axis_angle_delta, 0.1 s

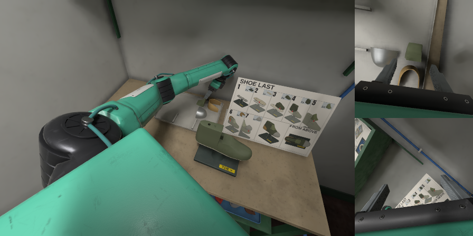R 607 -243 381, 91 40 7, 34 -67 -66, 110. L 720 449 105, -13 30 -95, 92 39 0, 70. Base. Head 47 49. Camera 109 57 690, 44 48 -76, 73 -68 0

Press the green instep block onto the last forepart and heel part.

right position: 0.0 0.0 0.0
left position: -0.1 0.1 -0.3
base: 0.0 0.0 0.0
